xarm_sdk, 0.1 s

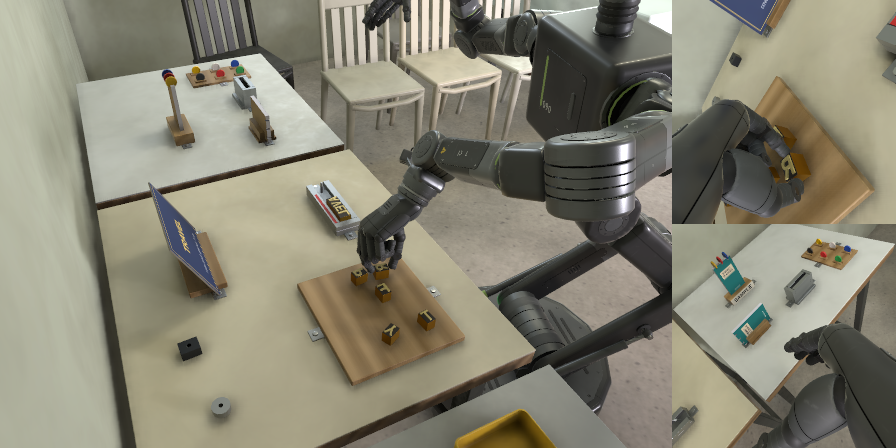R 365 -382 290, 40 63 -66, 68 -69 -25, 96, tips 15 -12 123, 21 106 124, 4 106 125, -13 107 122, -28 104 102. L 486 202 38, -3 27 -96, -99 -13 0, 13, tips 15 -27 124, 15 -68 125, 6 -43 74, -10 -40 66, -21 -39 60. Base. Camera 665 871 694, -11 -77 -63, -99 14 0
right.set_servo_cartesian([365.4, -381.7, 290.2, -159.2, -45.3, 29.4])
right.set_gripper_position(850)
right.move_thumb(15.0, -12.0, 123.1)
right.move_index(21.1, 105.6, 124.2)
right.move_middle(4.0, 106.3, 125.3)
right.move_ring(-12.5, 106.7, 121.6)
right.move_little(-28.2, 104.4, 102.2)
left.set_servo_cartesian([486.5, 202.0, 38.5, 180.0, 15.5, -82.8])
left.set_gripper_position(119)
left.move_thumb(15.2, -27.3, 124.5)
left.move_index(15.3, -68.1, 125.5)
left.move_middle(6.4, -43.4, 74.2)
left.move_ring(-9.7, -40.5, 66.2)
left.move_little(-21.1, -39.5, 60.0)
base.move(0.0, 0.0, 0.0)

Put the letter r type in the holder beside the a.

right.set_servo_cartesian([365.5, -381.5, 289.9, -159.2, -45.2, 29.4])
left.set_servo_cartesian([487.9, 202.0, 37.7, 180.1, 15.4, -82.7])
left.set_gripper_position(0)
left.move_thumb(15.0, -32.3, 124.6)
left.move_index(15.2, -63.9, 125.5)
left.move_middle(6.0, -43.5, 74.5)
left.move_ring(-9.7, -40.6, 66.3)
left.move_little(-20.7, -39.5, 59.2)
base.move(0.0, 0.1, 0.0)
